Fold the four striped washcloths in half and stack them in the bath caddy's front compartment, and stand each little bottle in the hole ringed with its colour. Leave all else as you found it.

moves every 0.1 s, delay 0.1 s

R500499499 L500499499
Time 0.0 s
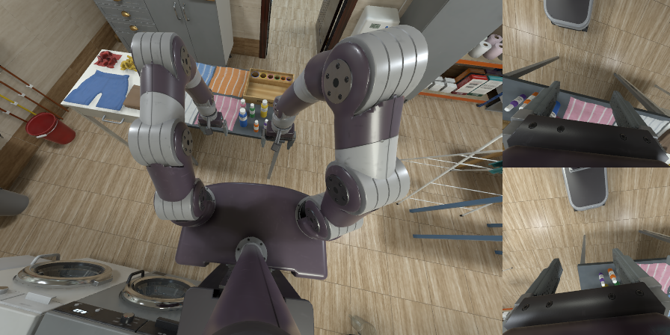C569 R528658334500600501400499510094e540543297 L460680363500600500400500509094e459562328

B502502500
B508507498
B516514496
B524521495
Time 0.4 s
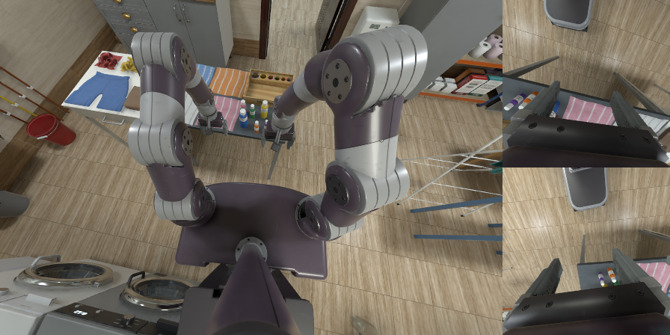C569 R527657335499600501400499510094e539543298 L459679364500600500400500509094e458562329

B532528494
B538533492
B542537491
R500500500 B545540490
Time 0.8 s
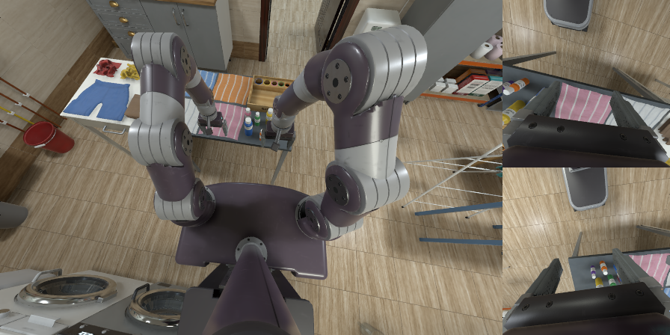C569 R527658335499600501400499510094e539543298 L459680364500600500400500509094e458562329

B548542489
B550543489
B550543490
B547541490
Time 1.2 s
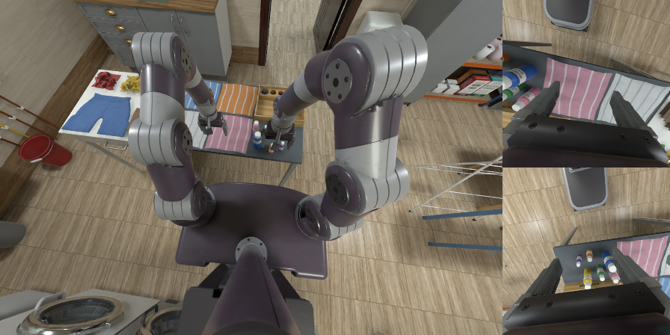C569 R528658335500600500400499510094e542543294 L460680363500600500400500509094e460562326

B544538491
B539534492
B534530493
B528525494
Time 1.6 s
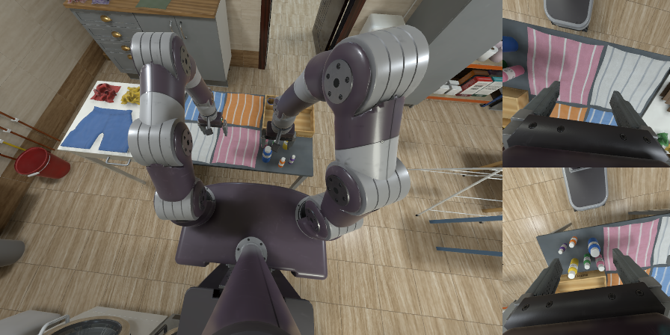C569 R528658334500600500400500510094e541543295 L460680362500600499400501509094e459562327

B521519495
B513511497
hold
hold
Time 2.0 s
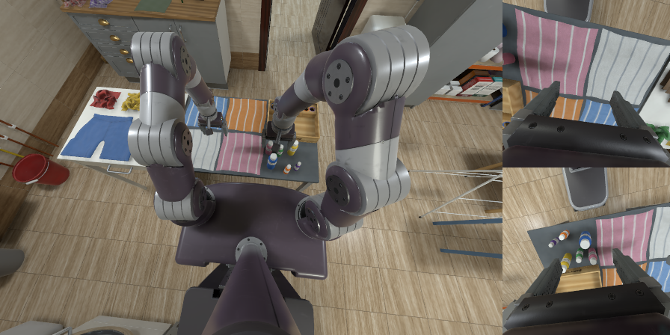C569 R529658333500600500400500510094e542543294 L460680362501600499400501509094e460562326

hold
hold
hold
hold
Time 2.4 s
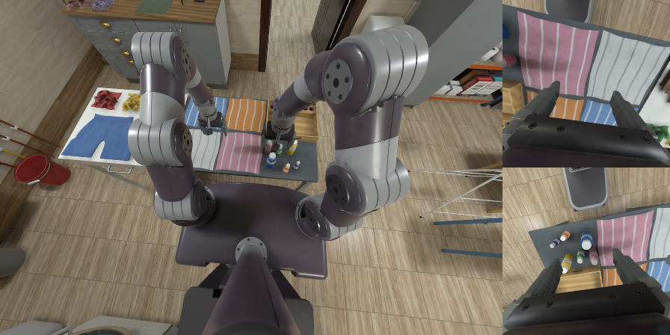C569 R528658335499600501400499510094e539543297 L459680363500600500400500509094e458562329

hold
hold
hold
R500500499500501500500 L501499498500501500500
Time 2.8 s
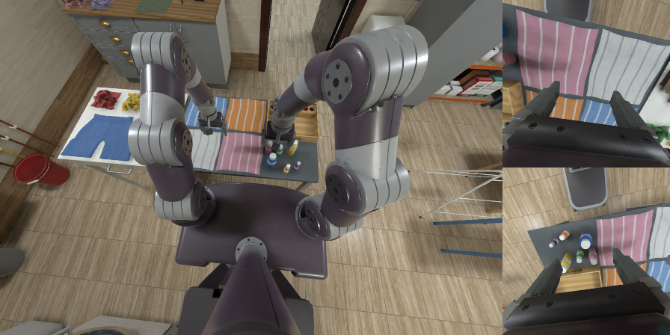C569 R528658334500600500400500510094e540543296 L460680363500600500400500509094e459562328

R498501501500503500500 L500500499500503500500
R497502503500505500500 L500501500500505500500
R495503505500507500495 L501502500500507500495
R494504506500509500500 L502502499500509500500
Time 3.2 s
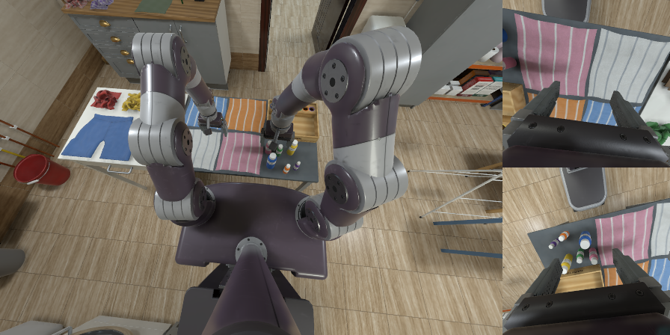C569 R527659335500600500401500516094e539544298 L460680363500600499401500515094e459562329

R493505506500511500496 L502502498500511500497
R491506507501513500500 L502503498501513500500
R491507508501514500497 L501503498501514500497
R490507510500515500500 L501504498500515500500
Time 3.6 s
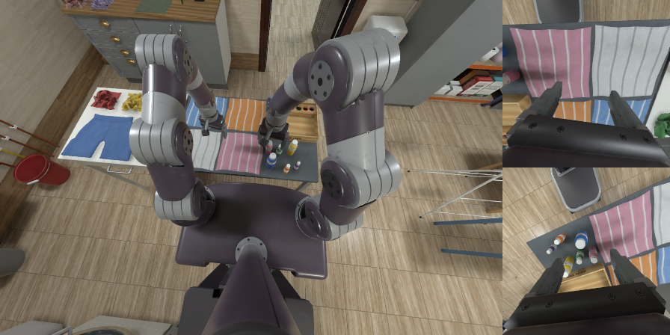C569 R523661339500600500406500533083e537546301 L460682363500600500405500532083e459563329

R489508510500516500496 L502505498500517500496
R489510510501517500500 L502505499500518500500
R490510510501518500496 L502505498500518500496
R490510510500517501500 L503505498500517500500
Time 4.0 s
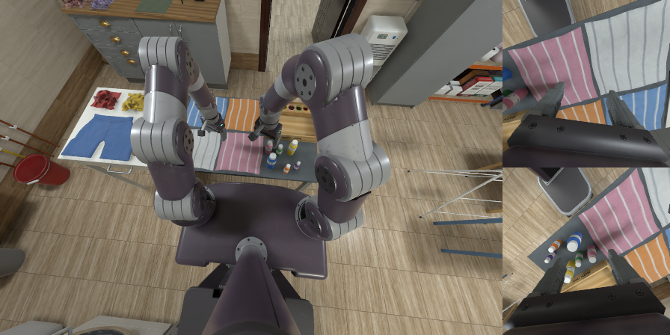C569 R519665343500600500415500553079e533551306 L461684363500600500415500553079e459565330

R490511509500517501496 L503506498501517501496
R491511509501517500500 L502506498501518501500
R491511509501517500497 L502506498500517500497
R492512508501516500500 L502506498500516500500
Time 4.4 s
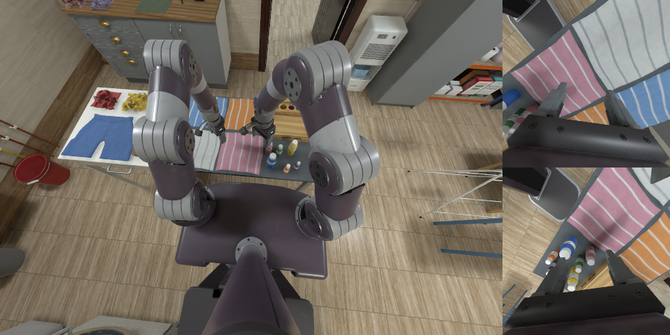C569 R514671349500600500435500576068e530556311 L462688362500600500436500577068e460567331

R494512507501515500497 L502507498500516500497
R495512505500514500500 L501507499500514500500
R496512504500513501500 L501507499500513500500
R498514503501512501500 L502508498500512500500
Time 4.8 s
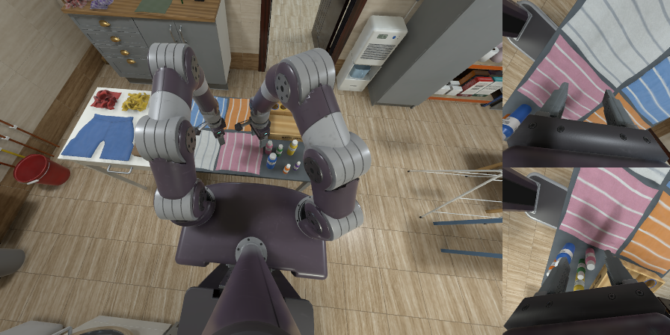C569 R511677352500600499455501589065e527562315 L462691362500600500455500589065e461570333

R499517503501512500495 L502509498500512500495
R498520503501512500500 L502511499501512500500
R498523502500512500497 L501513499501512500497
R499526502500513500500 L501514498500513500500
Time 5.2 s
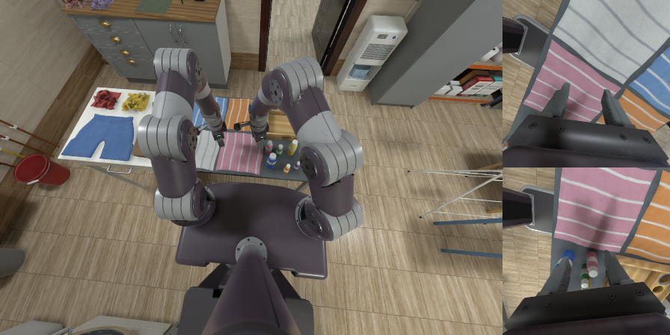C569 R510684354500600500470500595060e525568319 L463695362500600500470500596060e461573335

R499528502501513500497 L502515498500513500497
R499527502501512500500 L502516499500512500500
R499527502501511501500 L501516498500511500500
R499526501501510501500 L501515498501510500500
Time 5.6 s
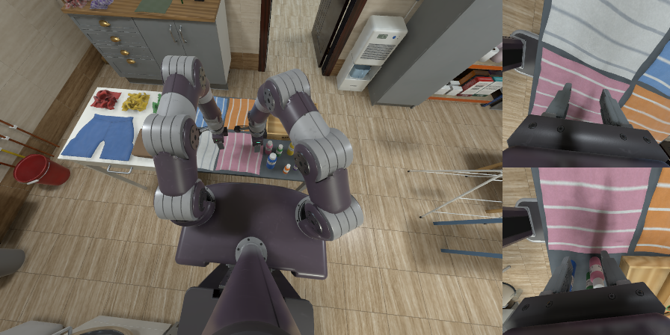C569 R509698355500600500492500600054e523579323 L463704361500600500492500600054e461580338

R499524501501510500497 L502514498501509500497
R500521501500508500500 L502512499500508500500
R500517501500506500500 L501509499500507500500
R500511500501505500500 L501506499500505500500
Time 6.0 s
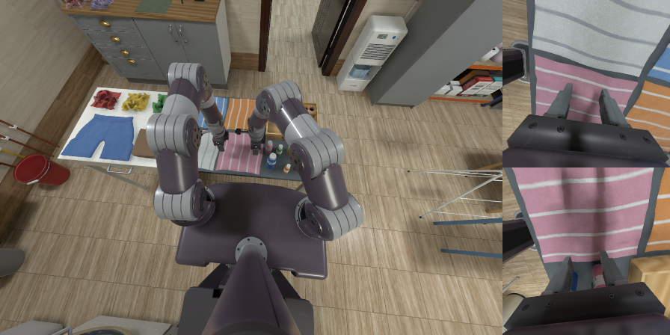C569 R509708356500600500504500600051e521589327 L464709361500600500504500600051e462586340

R500507499501503501500 L501504499501503500500
hold
R501500499
hold
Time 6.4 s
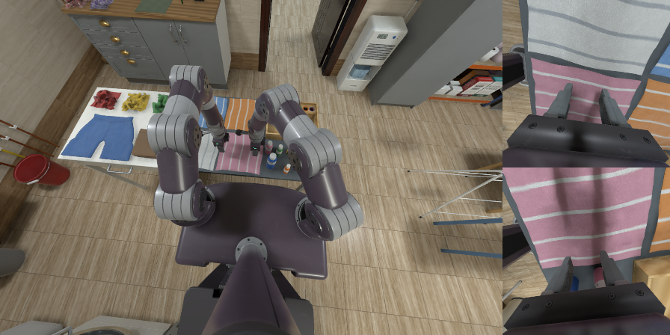C569 R508712356500600500509500600051e521592327 L464712361500600500510500600051e462588340

hold
hold
hold
R501498498 L501498498
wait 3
R500502500 L501502499
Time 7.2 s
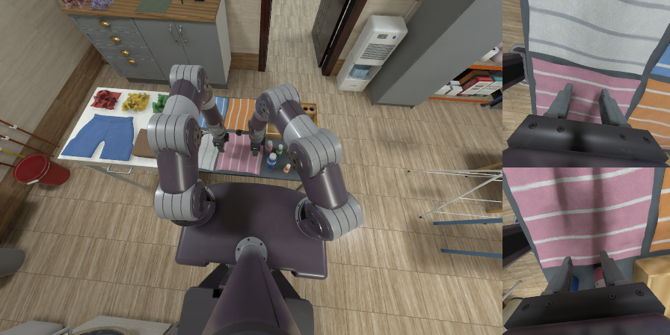C569 R508712356500600500509500600051e521592327 L464711361500600501509499600051e462587340

R500505500 L500505499
R501509500 L500509500
R501513501 L500512500
R500514502 L501514500
